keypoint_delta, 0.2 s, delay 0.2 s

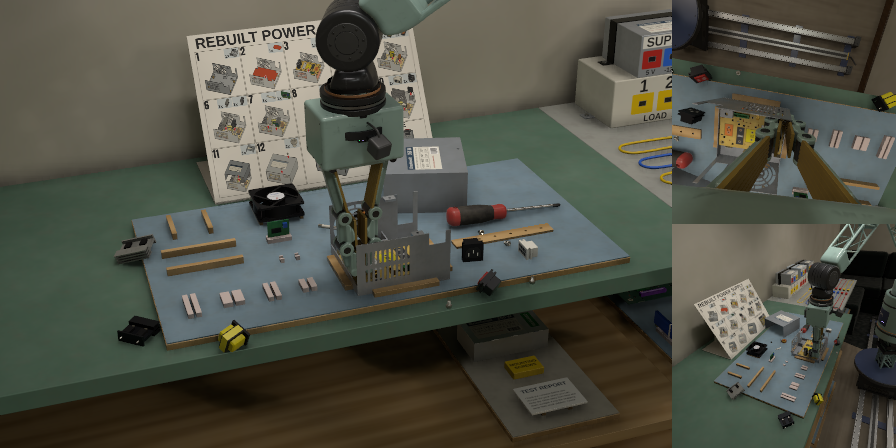R 7 750 1341, 1 100 0, -95 1 -32, 7. Base. Camera 816, -2 46 89, 100 3 0

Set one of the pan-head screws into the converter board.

R500503500496500498504500502 B500500500
